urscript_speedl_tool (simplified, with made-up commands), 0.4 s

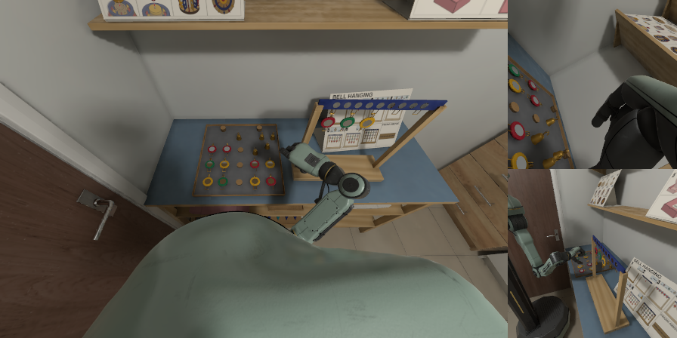R 146 551 406, -16 75 64, -75 -51 42, 45, tips 19 12 149, 19 100 150, 8 52 89, -14 48 79. Base. Camera 1550, 0 84 54, 100 0 0

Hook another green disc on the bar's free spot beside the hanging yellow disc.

speedl(in_tool([0.173, 0.111, 0.104, 0.38, 0.41, -0.01]), a=5)
rq_move(156)
set_thumb([0.000, 0.000, 0.000])
set_index([0.000, 0.000, 0.000])
set_middle([0.000, 0.000, 0.000])
set_ring([0.000, 0.000, 0.000])
set_base([0.000, 0.000, 0.000])
